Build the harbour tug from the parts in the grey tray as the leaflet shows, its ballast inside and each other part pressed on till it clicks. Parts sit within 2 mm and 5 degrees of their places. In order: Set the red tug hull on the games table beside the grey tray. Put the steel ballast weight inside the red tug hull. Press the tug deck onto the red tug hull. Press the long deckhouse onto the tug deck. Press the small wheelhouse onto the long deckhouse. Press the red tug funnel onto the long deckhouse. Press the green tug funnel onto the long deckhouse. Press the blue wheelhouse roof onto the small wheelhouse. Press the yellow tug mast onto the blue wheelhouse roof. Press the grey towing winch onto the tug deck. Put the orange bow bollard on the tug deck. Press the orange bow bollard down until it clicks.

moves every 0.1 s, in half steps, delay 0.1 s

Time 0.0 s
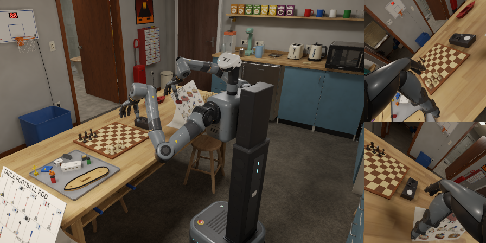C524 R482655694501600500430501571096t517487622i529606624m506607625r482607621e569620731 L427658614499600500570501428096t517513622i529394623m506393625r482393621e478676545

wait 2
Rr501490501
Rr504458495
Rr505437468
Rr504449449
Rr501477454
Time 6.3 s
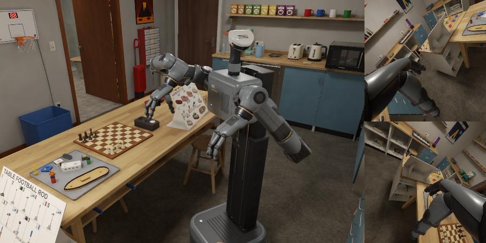C524 R481623537500600501415501447096t517487622i529606623m506607625r487540567e465588631 L548626467500600499585501552096t517513622i529394623m506393625r482393621e626645502

B500500585
B500500582
B500500581
B500500578
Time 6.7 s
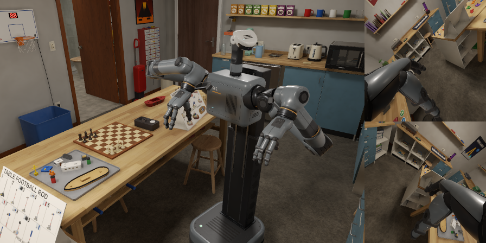C524 R504623515500600501431501428096t517487622i529606623m506607625r487540567e465588601 L587626464500600499569501572096t517513622i529394623m506393625r482393621e653645517

B500500576
B500500574
B500500571
B500500567
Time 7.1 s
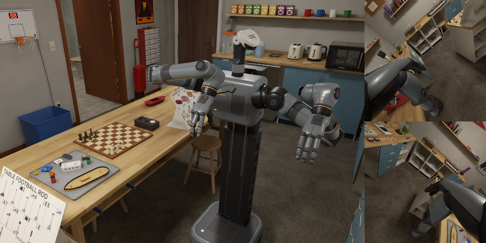C524 R529623501500600501449501414096t517487622i529606623m506607625r487540567e471588576 L620626469500600499551501586096t517513622i529394623m506393625r482393621e674645536

B500500564
B500500561
B500500557
L498500499 B500500552
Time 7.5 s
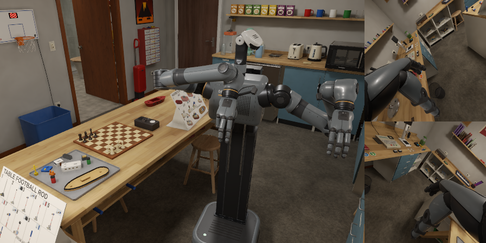C524 R551623494500600501466501406096t517487622i529606623m506607625r487540567e480588557 L647626480500600499535501594096t517513622i529394623m506393625r482393621e687645555

B500500549
B500500544
R497500501 B500500540
B500500535
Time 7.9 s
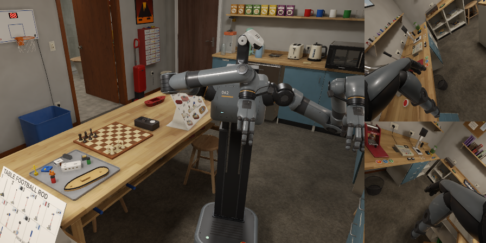C524 R568623491500600501479501402096t517487622i529606623m506607625r487540567e489588543 L665626490500600499521501598096t517513622i529394623m506393625r482393621e694645571

L497498501 B500500531
B500500527
L498500499 B500500522
R498500499 B500500516
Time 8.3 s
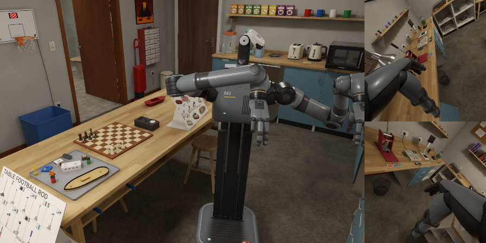C524 R579623490500600501488501401096t517487622i529606623m506607625r487540567e495588536 L675626498500600499513501599096t517513622i529394623m506393625r482393621e697645580

L498500499 B500500511
B500500506
B499500502
R497500501 B495500497
